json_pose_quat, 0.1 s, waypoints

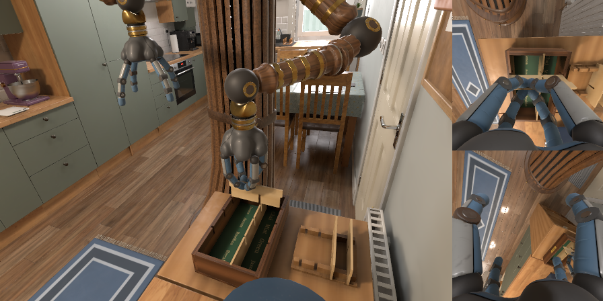R 405 45 350, 0 0 -100, 0 100 0, 195, tips 0 -110 179, 109 0 179, 0 109 179, -109 0 179. L 404 455 137, 0 0 -100, -90 44 0, 3, tips 0 11 177, 10 1 177, -2 -12 177, -13 -2 177. Base. Camera 865 843 580, -62 -62 -48, -67 74 -8
{"right": {"position": [0.405, 0.045, 0.350], "rotation": [0.001, -0.001, -1.000, 0.001], "gripper": 0.195, "thumb": [0.000, -0.110, 0.179], "index": [0.109, 0.000, 0.179], "middle": [0.000, 0.109, 0.179], "ring": [-0.109, 0.000, 0.179]}, "left": {"position": [0.404, 0.455, 0.137], "rotation": [0.001, 0.527, -0.850, 0.000], "gripper": 0.003, "thumb": [0.000, 0.011, 0.177], "index": [0.010, 0.001, 0.177], "middle": [-0.002, -0.012, 0.177], "ring": [-0.013, -0.002, 0.177]}, "base": [0.000, 0.000, 0.000]}

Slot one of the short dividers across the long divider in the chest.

{"right": {"position": [0.406, 0.045, 0.349], "rotation": [0.000, 0.000, -1.000, 0.000]}, "left": {"position": [0.403, 0.455, 0.130], "rotation": [0.002, 0.527, -0.850, 0.000], "gripper": 0.000, "thumb": [-0.002, -0.015, 0.158], "index": [-0.026, -0.004, 0.147], "middle": [0.007, 0.023, 0.148], "ring": [0.022, 0.008, 0.149]}}
